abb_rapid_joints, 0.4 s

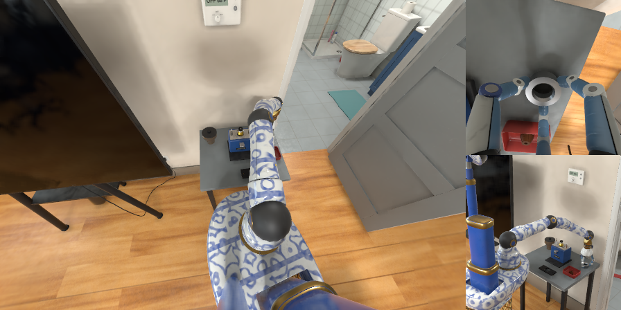R joints 16 79 -39 51 44 62 72, 588 -330 684, 0 0 -100, -53 -85 0, 50, tips 0 -33 146, 29 16 146, -29 17 146. Torso joints 464. Base. Camera 7 127 1477, 53 -19 -83, -34 -94 0
MoveAbsJ [16.4,78.6,-39.1,51.0,44.4,61.9,72.2], vmax, fine, tool0;
g_MoveTo 50.3;
Set_thumb [0.0,-32.6,146.4];
Set_index [28.5,16.4,146.3];
Set_middle [-29.1,17.4,146.4];
Set_torso [464.5];
Set_base [0.0,0.0,0.0];

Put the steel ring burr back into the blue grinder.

MoveAbsJ [15.5,74.2,-39.2,53.8,42.7,63.6,68.7], vmax, fine, tool0;
g_MoveTo 35.4;
Set_thumb [0.0,-13.8,139.6];
Set_index [5.2,3.5,135.6];
Set_middle [-5.1,3.4,135.6];
Set_base [-0.1,0.0,0.0];
